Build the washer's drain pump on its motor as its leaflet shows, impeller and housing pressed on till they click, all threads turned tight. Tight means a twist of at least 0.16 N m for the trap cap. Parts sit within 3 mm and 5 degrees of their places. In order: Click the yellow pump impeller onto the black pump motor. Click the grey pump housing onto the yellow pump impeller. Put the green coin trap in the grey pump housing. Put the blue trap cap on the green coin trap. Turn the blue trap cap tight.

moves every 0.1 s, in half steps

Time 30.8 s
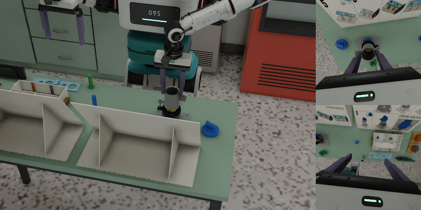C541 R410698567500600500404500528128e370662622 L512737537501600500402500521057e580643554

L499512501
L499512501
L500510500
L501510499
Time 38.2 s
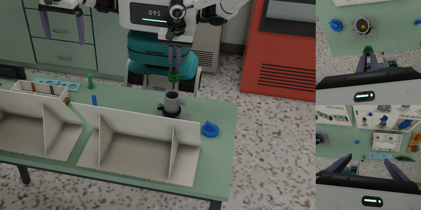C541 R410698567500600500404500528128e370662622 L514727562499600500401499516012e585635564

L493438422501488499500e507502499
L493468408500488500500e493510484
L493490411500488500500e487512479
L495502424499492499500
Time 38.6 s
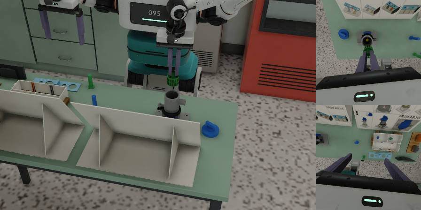C541 R410698567500600500404500528128e370662622 L513721544499600501400499507012e585637562

L496514445497496500500
L497522463497496500500
L500524480
L499518493
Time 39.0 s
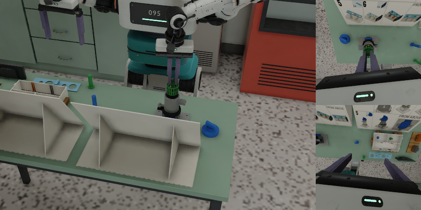C541 R410698567500600500404500528128e370662622 L512725537499600500400499505012e583640558

L499510499
hold
hold
hold
L500504500
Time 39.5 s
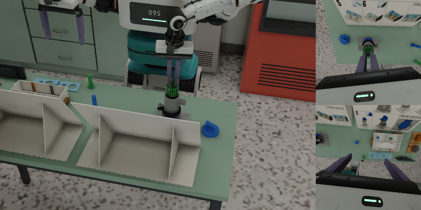C541 R410698567500600500404500528128e370662622 L512726537499600500400499505012e582640557

L499508501
L499514501
L500518500
L500522500
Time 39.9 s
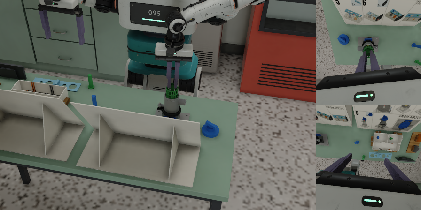C541 R410698567500600500404500528128e370662622 L512728537499600500400499505012e582641556

L500526500e492504494
L500530500e492504494
L500528500
L500524500
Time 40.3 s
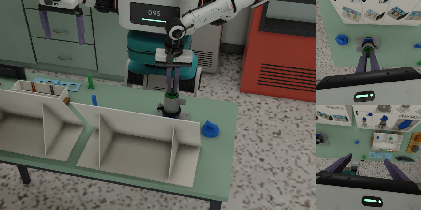C541 R410698567500600500404500528128e370662622 L512735537499600500400499505012e581642555

L500520500
L500516500
L500510500
hold
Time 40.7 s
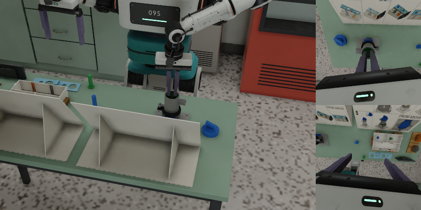C541 R410698567500600500404500528128e370662622 L512738537499600500400499505012e580643554

hold
L500500500500500500512
L500498500
hold
hold
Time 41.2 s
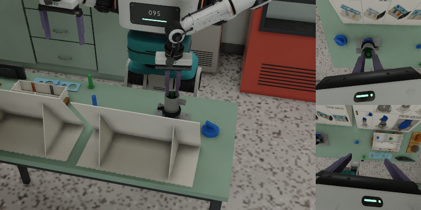C541 R410698567500600500404500528128e370662622 L512738537499600500400499505024e580643554

hold
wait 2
L500486500
L504470499
L525458489500496500500
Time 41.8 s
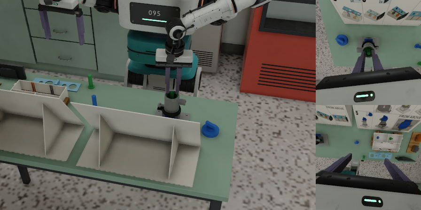C541 R410698567500600500404500528128e370662622 L513733536499600500400499505024e581643555

L552458476501490499540
L584476465501480499540e575526519
L601496457500472500540e592554513
L608516455500460500540e589568513
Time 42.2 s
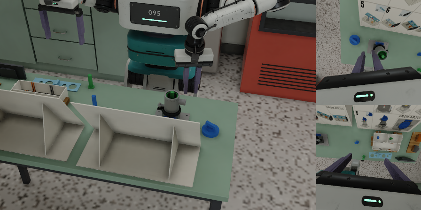C541 R410698567500600500404500528128e370662622 L531729528499600500401499487037e597649559

L605532455500452497540e576568514
L586552462500452497538e558568510
L565566472500454497500e540558506
L540572483500462497500e525554497
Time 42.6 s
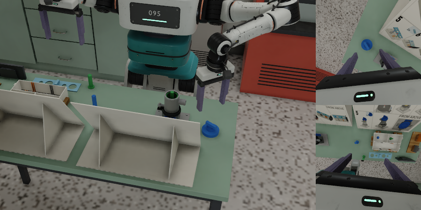C541 R410698567500600500404500528128e370662622 L549741521499600501411500454086e611663561

L520570492499470499500
L507560496499482499500
L501546499499492499500
L499532499
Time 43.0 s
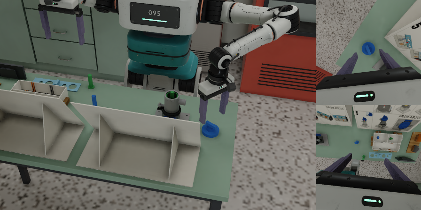C541 R410698567500600500404500528128e370662622 L550753520500600501417500444086e612670559

L499522501500498500500
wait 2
L500500500
hold
L500502500
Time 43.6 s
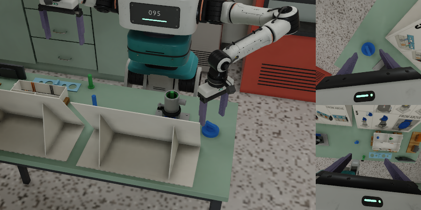C541 R410698567500600500404500528128e370662622 L550755520500600500418500443086e612671559

L500510500
L500520500
L500538500e503524494
L500550500e504532493
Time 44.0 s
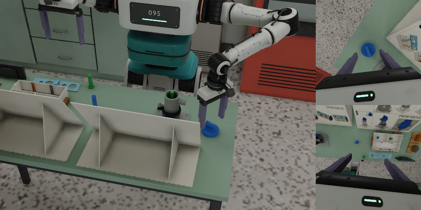C541 R410698567500600500404500528128e370662622 L550760520500600501418500443086e612673558

L500550500
L500542500
L500532500
L500520500499500501460
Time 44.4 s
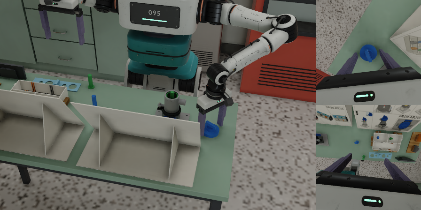C541 R410698567500600500404500528128e370662622 L550769520500600501418501443086e611678556

L500510500499500501460
L500504500500500500460
hold
hold
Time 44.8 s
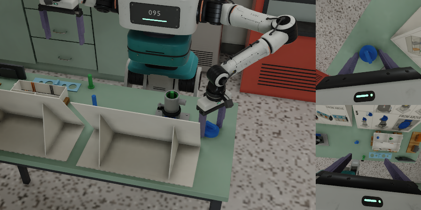C541 R410698567500600500404500528128e370662622 L550771520500600500418500443069e611678556

L500500500500500500460
L500500500500500500490
L500500500500500500490
L500500500500500500490
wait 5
L500486500500500500507
L500466500
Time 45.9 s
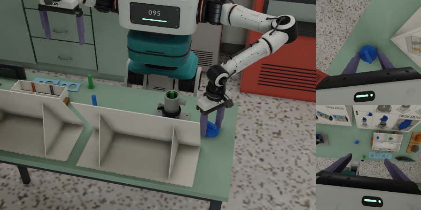C541 R410698567500600500404500528128e370662622 L550771520500600501418500443065e611678556

L500438500
L500414500500496500500e507470516
L499394501500490500500e506462517
L493386504501486499507e499460513
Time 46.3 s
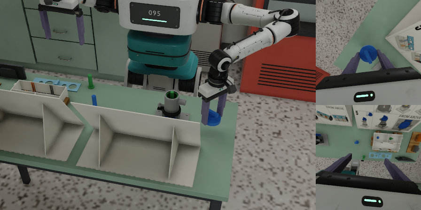C541 R410698567500600500404500528128e370662622 L550755520500600500419500441066e613672560

L470390513501480499500e483454500
L445404524501474499500e466450489
L421430534500468500500e451448479
L404456542501464501500e438452472
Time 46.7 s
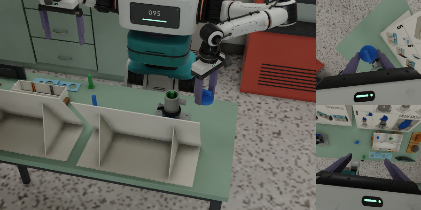C541 R410698567500600500404500528128e370662622 L539731525500600500433500426066e606661558

L399476543501466501500e429456469
L405490541501470501500e428464473
L418504534501476501500e435474477
L432516528500482503500
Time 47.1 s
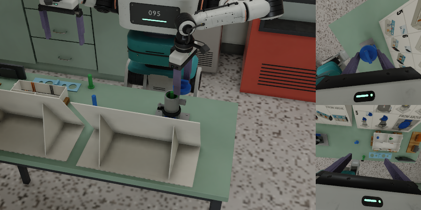C541 R410698567500600501404499528128e370662622 L521728533501600500450501413066e591653552

L455528520500488503500
L476536510
L492532503501498501500
L499520501
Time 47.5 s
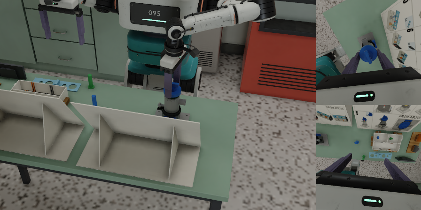C541 R410698567500600500404500528128e370662622 L512735537500600501457501410066e585654549

L500510500
hold
hold
hold
L500502500499500499500
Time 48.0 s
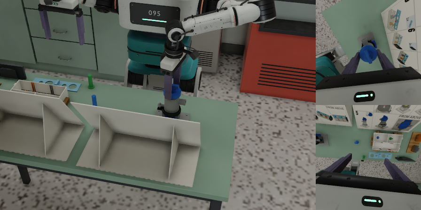C541 R410698567500600500404500528128e370662622 L512736537500600501457501410066e585654548

L500506500
L499512501
L500514500
hold
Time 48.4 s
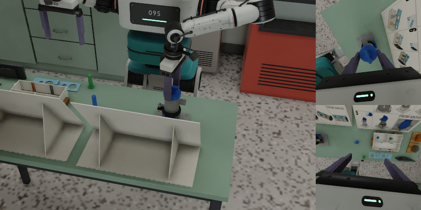C541 R410698567500600500404500528128e370662622 L512738537500600500457500410066e584655548

L500506500
hold
hold
L500506500500538500490
L500506500499578501500e506514494
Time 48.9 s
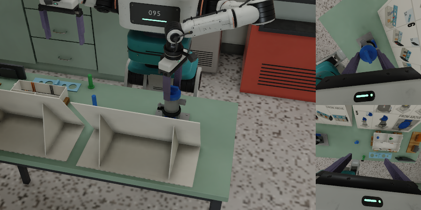C541 R410698567500600500404500528128e370662622 L512738537500600500440500420066e584656547

L500506500500602500500
L500504500500614500500
L500504500500618500500e506524492
L500504500500618500500
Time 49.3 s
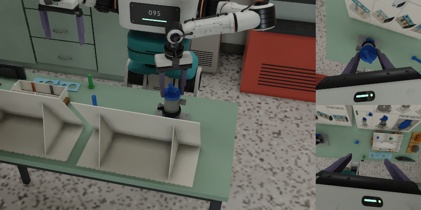C541 R410698567500600500404500528128e370662622 L512739537500600499400500491065e586660546

L500504500500618500500e501520493
L500504500500618500500
L500504500500618500500
L500504500500618500500e503518494
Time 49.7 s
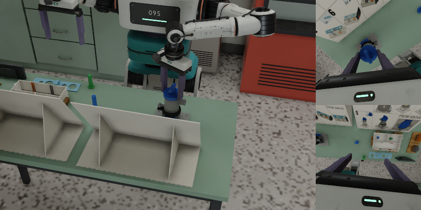C541 R410698567500600500404500528128e370662622 L512739537500600500430500571065e587665544

L500504500500618500500
L500504500500620500500
L500504500500620500500e500518494
L500504500499618499500
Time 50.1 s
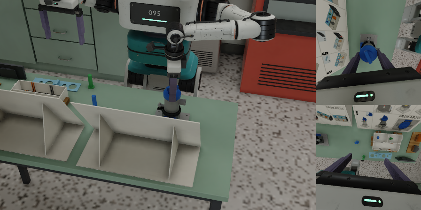C541 R410698567500600500404500528128e370662622 L512739537500600500501500600065e587668543

L500504500499618499500
L500504500500618500500e499514496
L500504500500618500500
L500504500499618499500
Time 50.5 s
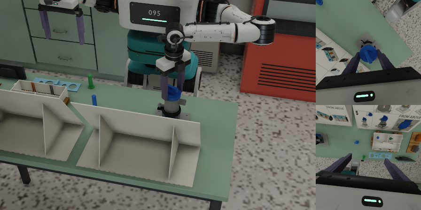C541 R410698567500600500404500528128e370662622 L512739537500600500584500554065e587672542

L500504500500618500500e499516496
L500502500500620500500
L500502500500620500500e500512497
L500502500500616500500
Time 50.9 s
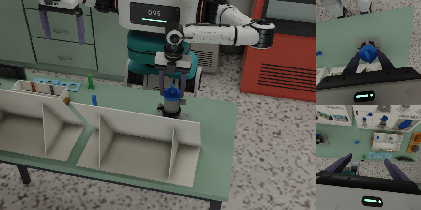C541 R410698567500600500404500528128e370662622 L512739537500600500595500468065e587675541

L500502500500606500500
L500502500500590500513e501508499
L500502500500554500500
hold
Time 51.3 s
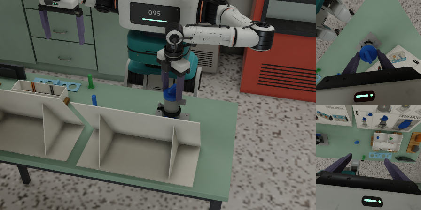C541 R410698567500600500404500528128e370662622 L512739537500600500565500424065e587677541

L500502500500502500500
hold
hold
L500500500500494500500
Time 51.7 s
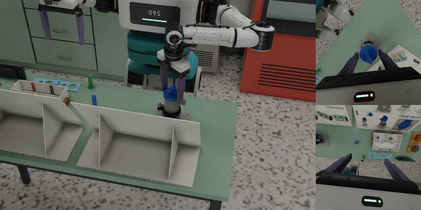C541 R410698567500600500404500528128e370662622 L512739537500600500565500424078e587677541

L500498500500462500500
L500496500500424500500
L500498500500400500500e500486503
L500500500500390500500
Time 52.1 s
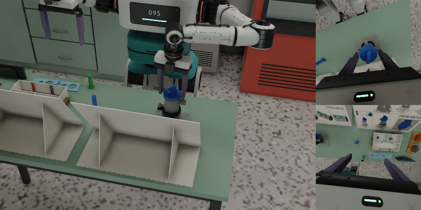C541 R410698567500600500404500528128e370662622 L512739537500600500597500474078e587675541

L500500500500386500500
L500500500500384500500e501484504
L500500500500384500500
L500498500500386500500
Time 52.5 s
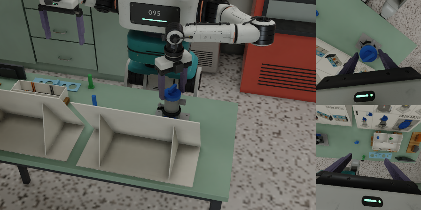C541 R410698567500600500404500528128e370662622 L512739537500600500582500557078e587672542

L500500500500386500500e499484504
L500500500500384500500
L500500500500384500500
L500500500500386500500e499482504
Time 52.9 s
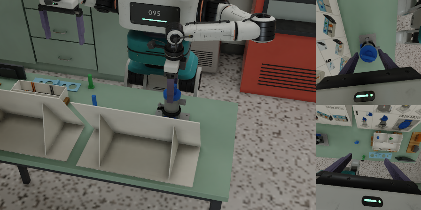C541 R410698567500600500404500528128e370662622 L512739537500600500509500600078e587670543

L500500500500386500500
L500500500500384500500
L501500501501384499500e497480506
L500500500500388500500
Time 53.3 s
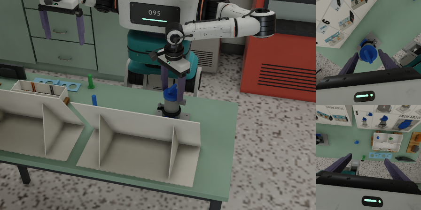C541 R410698567500600500404500528128e370662622 L512739537500600500429500571078e587665544

L499500501500396500500
L500500500500410500460e497484506
L500500500500446500460
L500500500500482500460
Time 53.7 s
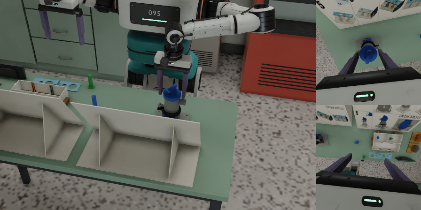C541 R410698567500600500404500528128e370662622 L512739537500600500403500525076e586662545

hold
L500500500500500500460
L500500500500500500490
L500500500500500500490
L500500500500500500490
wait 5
L499502499500538500500
L499502499500580500500
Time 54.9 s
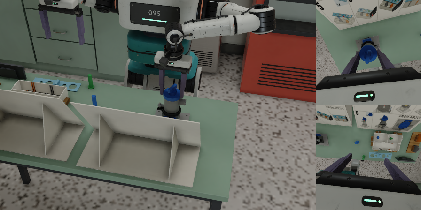C541 R410698567500600500404500528128e370662622 L512739537500600500404501528066e586663544

L499504499501602501500e504516496
L499504499500610500500
L499504499500614500500
L499504499501616501500e503518494
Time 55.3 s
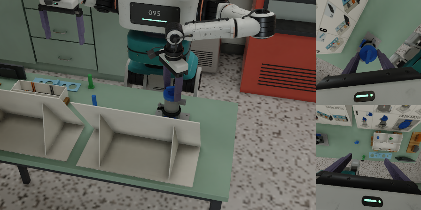C541 R410698567500600500404500528128e370662622 L512739537500600500461500592066e587667543

L499504499500616500500
L499504499500616500500
L499504499500616500500e501518496
L500504500500616500500
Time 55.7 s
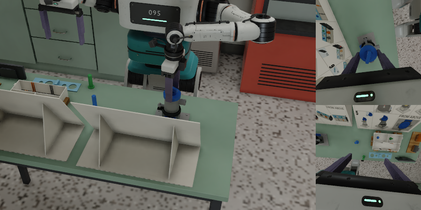C541 R410698567500600500404500528128e370662622 L512739537500600499545500589066e587670542

L500504500500616500500
L499504501500616500500e500512497
L499504501500616500500
L500504500501616499500
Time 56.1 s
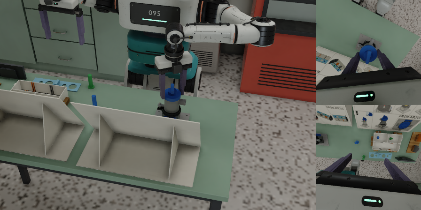C541 R410698567500600500404500528128e370662622 L512740537500600499597500522066e587674542

L500504500501616499500e499514496
L500504500500614500500
L500504500500606500500
L500504500501592499512e497508497
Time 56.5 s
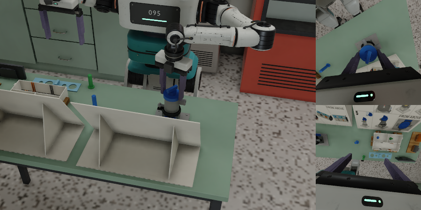C541 R410698567500600500404500528128e370662622 L512740537499600500582500442066e587677541

L500504500500554500500
L500502500499518499500
hold
L500502500500500500500
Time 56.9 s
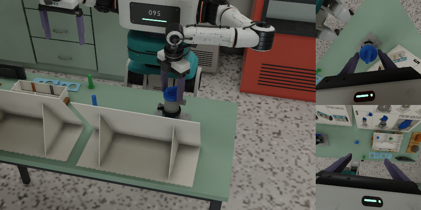C541 R410698567500600500404500528128e370662622 L512740537500600500565500424078e587677541

hold
L500500500500494500500
L500500500500462500500
L500498500500424500500
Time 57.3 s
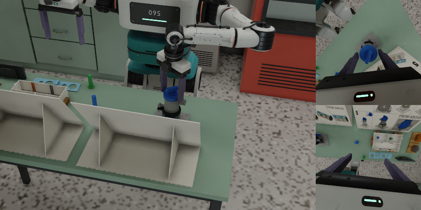C541 R410698567500600500404500528128e370662622 L512740537500600500574500432078e587677541

L500498500500400500500e500486503
L500498500500390500500
L500498500500386500500
L500500500500386500500e497484503
